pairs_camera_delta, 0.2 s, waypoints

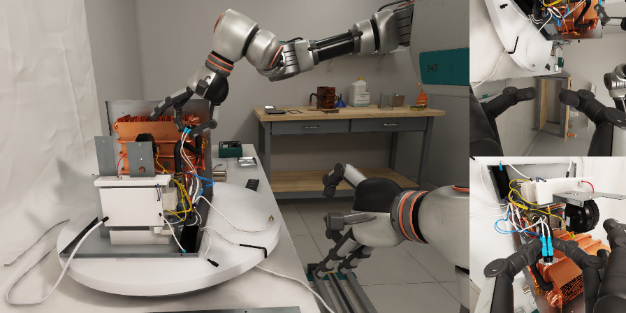R -109 -65 720, -47 82 32, -88 -46 -12, 11, tips 0 -16 145, 23 78 145, 0 13 146, -23 78 145. L 150 82 511, -41 7 91, -1 -100 8, 27, tips 0 23 129, 23 -102 130, 0 -22 131, -23 -102 129. Base. Camera 475, -3 -97 -26

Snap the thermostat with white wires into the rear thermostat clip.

R: position x=-31 y=+0 z=+0 rotation rx=-0.3 ry=-0.3 rz=+0.2 grip=-11 thumb thumb_x=+0 thumb_y=+7 thumb_z=-3 index index_x=+0 index_y=+0 index_z=+0 middle middle_x=+0 middle_y=-11 middle_z=-5 ring ring_x=+0 ring_y=+0 ring_z=+0 | L: position x=+0 y=+0 z=+0 grip=+1 thumb thumb_x=+0 thumb_y=+0 thumb_z=+0 index index_x=+0 index_y=+1 index_z=+0 middle middle_x=+0 middle_y=+0 middle_z=+0 ring ring_x=+0 ring_y=+0 ring_z=+0 | base forward=+0 left=+0 turn_left=+0.0
